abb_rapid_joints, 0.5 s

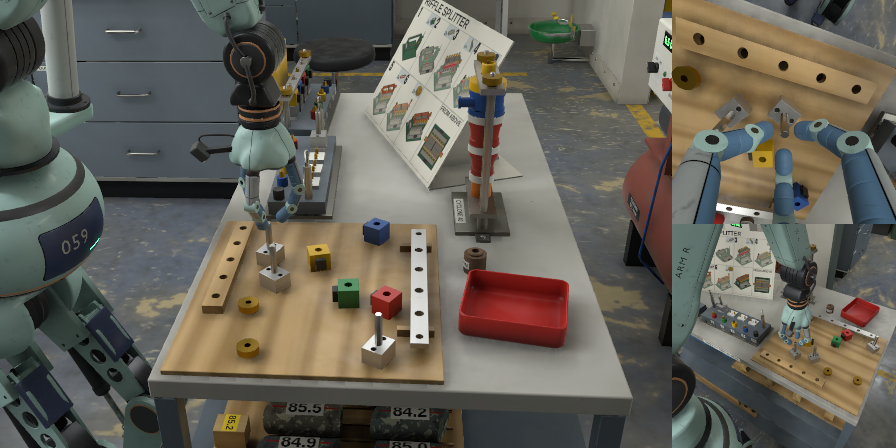R joints -10 23 124 -3 26 -81, 373 68 91, -1 0 -100, -6 100 0, 24, tips 0 -20 146, 17 10 147, -18 10 146. Torso joints 270. Base. Camera 861 -841 634, -34 81 -48, 93 37 -3
MoveAbsJ [-9.7,22.6,123.8,-2.7,26.0,-81.1], vmax, fine, tool0;
g_MoveTo 23.8;
Set_thumb [0.0,-19.8,146.4];
Set_index [17.0,10.0,146.6];
Set_middle [-17.7,9.9,146.1];
Set_torso [270.1];
Set_base [0.0,0.0,0.0];

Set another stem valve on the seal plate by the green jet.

MoveAbsJ [-9.7,25.4,123.7,-3.0,23.1,-80.9], vmax, fine, tool0;
g_MoveTo 23.4;
Set_index [17.2,9.7,146.1];
Set_middle [-17.7,10.0,146.1];
Set_base [-0.1,-0.1,0.0];
